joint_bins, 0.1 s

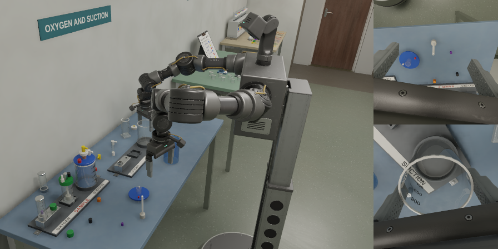R joints 86 10 -127 47 -58 21 -102, 655 -239 134, 0 0 -100, 83 -55 0, 95. L joints 122 58 -130 131 -70 5 133, 390 381 306, 0 0 -100, 43 90 0, 110. Torso joints 880. Base. Camera 108 1420 1052, 16 -87 -46, -98 -21 6

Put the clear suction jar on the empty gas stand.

128 128 128 128 128 128 128 212 128 128 128 128 128 128 128 255 128 128 128 128
